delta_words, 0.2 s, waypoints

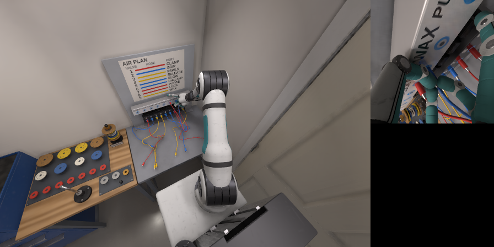R -70 680 812, -61 64 47, -12 51 -85, 6, tips 0 -4 126, 89 -29 145, 11 9 131, -9 12 132, -89 -29 145. Base. Camera 880, 0 76 64, 100 0 0

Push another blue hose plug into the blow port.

R up 1 away 2 tipaway 0 close 6t500497503i501500500m494497498r505494497l499499500 B500500500
